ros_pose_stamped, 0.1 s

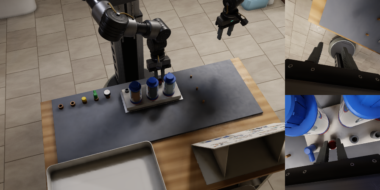R 488 -13 76, 33 -4 -94, -10 -100 0, 20. L 440 356 210, 0 0 -100, 10 -99 0, 50. Base. Camera 1322 -400 1200, -56 19 -81, 36 93 -3
right_pose: {position: {x: 0.4879, y: -0.0127, z: 0.0759}, orientation: {x: 0.985, y: -0.049, z: 0.167, w: 0.010}}
right_gripper: {position: 0.0196}
left_pose: {position: {x: 0.4401, y: 0.3562, z: 0.2096}, orientation: {x: -0.999, y: -0.052, z: 0.000, w: 0.000}}
left_gripper: {position: 0.0500}
base: {forward: 0.0000, left: 0.0000, turn_left: 0.000}

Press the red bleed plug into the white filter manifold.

right_pose: {position: {x: 0.4870, y: -0.0118, z: 0.0768}, orientation: {x: 0.986, y: -0.048, z: 0.158, w: 0.010}}
right_gripper: {position: 0.0005}
left_pose: {position: {x: 0.4418, y: 0.3567, z: 0.2092}, orientation: {x: -0.999, y: -0.052, z: 0.000, w: 0.000}}
base: {forward: -0.0002, left: 0.0000, turn_left: 0.000}
